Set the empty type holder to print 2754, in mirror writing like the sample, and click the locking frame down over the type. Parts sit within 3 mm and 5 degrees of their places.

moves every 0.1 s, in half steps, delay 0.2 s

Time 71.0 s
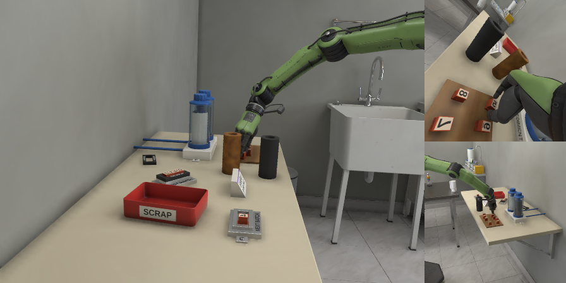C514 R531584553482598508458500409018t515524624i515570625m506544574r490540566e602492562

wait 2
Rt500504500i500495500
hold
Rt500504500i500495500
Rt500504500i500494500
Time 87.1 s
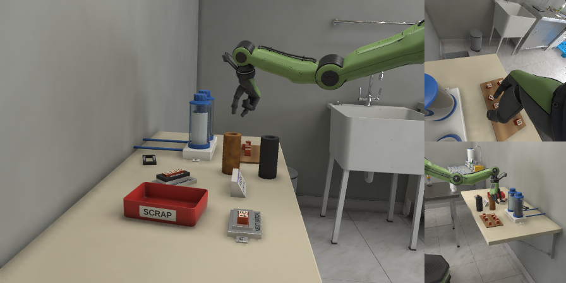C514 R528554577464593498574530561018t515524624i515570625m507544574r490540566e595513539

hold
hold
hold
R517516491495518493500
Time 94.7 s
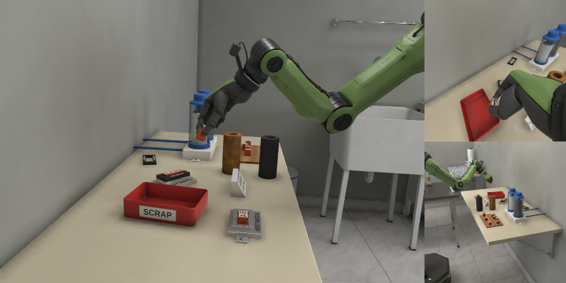C514 R498545453461580455449522583005t515534624i515563625m507544563r490543556e585538491

hold
R501498504
hold
R500500498500500500500
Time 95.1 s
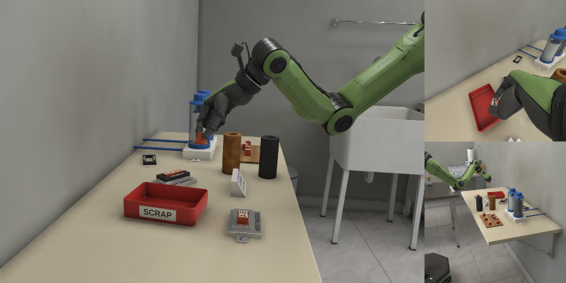C514 R498545447463580454447522582005t515534624i515563625m507544563r490543556e583538486

hold
hold
R502502500502498500500
R513514492510484498500
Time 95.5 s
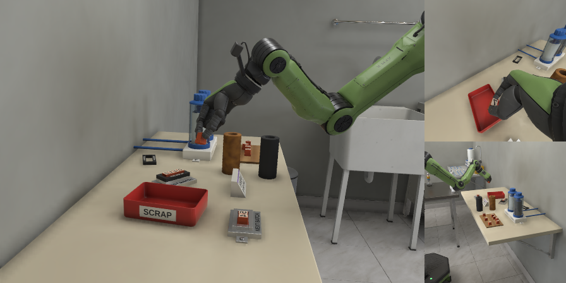C514 R498545447463580454447522582005t515534624i515563625m507544563r490543556e583538486

R525530483518468499500
R540548472528452497500
R551560466534442496500
R558566463536436497500
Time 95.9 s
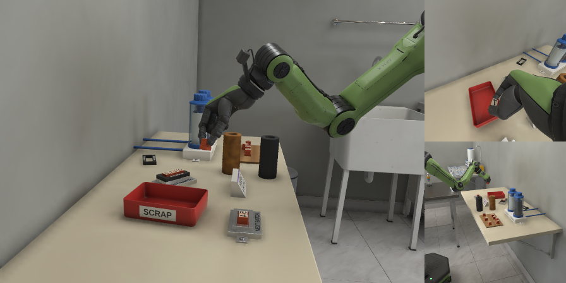C514 R502549445470585456435516575005t515534624i515563625m507544563r490543556e585540486

R558566463535434500500
R558566463533436500500
R554562463529440501500
R543554468522452500500
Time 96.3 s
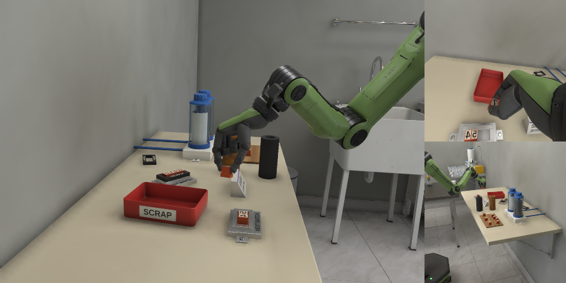C514 R514563439489595470409502540005t515534624i515563625m507544563r490543556e594547487

R530542476514466501500
R516530487506482501500
R507522495
R502516498
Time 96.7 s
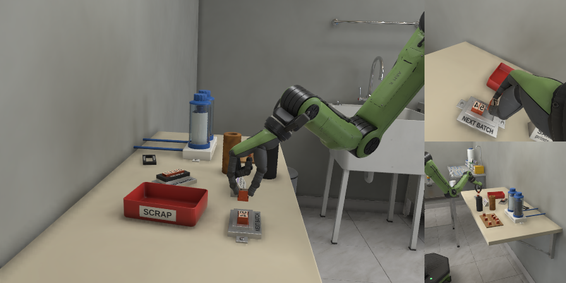C514 R522574434496598482401498511005t515534624i515563625m507544563r490543556e601553485

R500510500
R500504500
hold
hold
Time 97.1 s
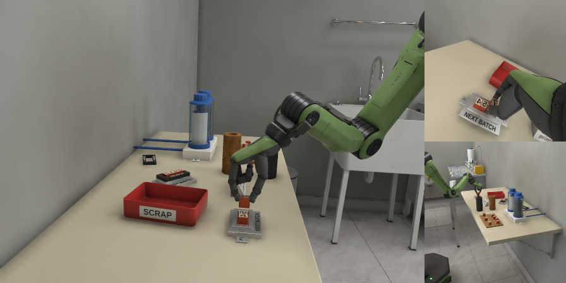C514 R523576433496598481400498510005t515534624i515563625m507544563r490543556e603554486

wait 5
Rt501515495m500501499
hold
R498502500
R498506500
R500510500
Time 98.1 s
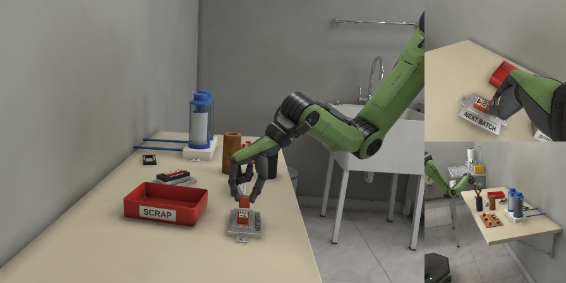C514 R523576433496598481400498510005t515534624i515563625m507545562r490543556e603554486

R500512500500500498500
R500512500
R500512500
R500512500
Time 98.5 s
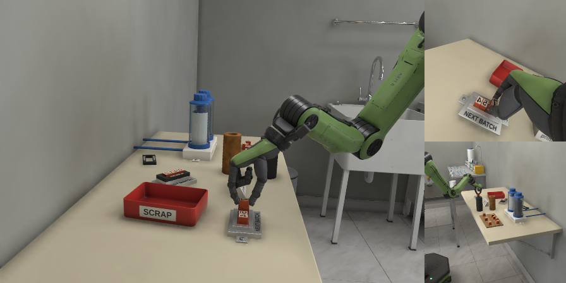C514 R522579433497598481400499510005t515534624i515563625m507545562r490543556e603554486

R500512500
R500508500
R500508500
R500506500
